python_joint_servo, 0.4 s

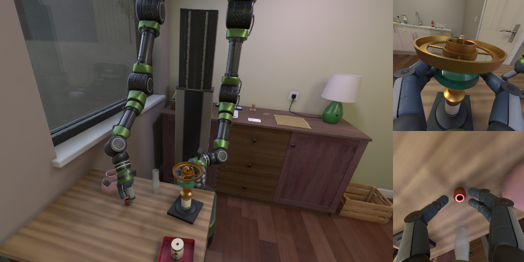R joints 1 21 39 48 -43 97, 573 -175 795, 0 0 -100, -64 -77 0, 37, tips 0 -28 145, 12 27 147, -12 26 146. L joints -5 1 45 122 -62 -51, 548 80 922, 97 -22 -1, -22 -97 3, 67, tips 0 42 145, 12 -39 146, -12 -44 146. Torso joints 820. Base. Camera 1175 179 1420, -91 -11 -41, -14 99 6
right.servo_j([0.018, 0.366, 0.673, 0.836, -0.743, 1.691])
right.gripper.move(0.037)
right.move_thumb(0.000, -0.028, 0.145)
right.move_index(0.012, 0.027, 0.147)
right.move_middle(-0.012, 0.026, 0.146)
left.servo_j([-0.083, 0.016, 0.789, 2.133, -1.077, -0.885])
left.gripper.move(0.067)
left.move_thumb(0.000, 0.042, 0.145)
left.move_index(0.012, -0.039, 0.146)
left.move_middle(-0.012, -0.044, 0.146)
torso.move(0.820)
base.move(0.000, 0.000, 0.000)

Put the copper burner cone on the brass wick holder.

right.servo_j([0.018, 0.401, 0.585, 0.879, -0.709, 1.637])
right.gripper.move(0.023)
right.move_thumb(0.000, -0.020, 0.145)
right.move_index(0.012, 0.019, 0.147)
right.move_middle(-0.012, 0.019, 0.146)
left.servo_j([-0.083, 0.013, 0.795, 2.133, -1.075, -0.883])
left.gripper.move(0.053)
left.move_thumb(0.000, 0.001, 0.132)
left.move_index(0.012, -0.010, 0.140)
left.move_middle(-0.012, -0.007, 0.137)
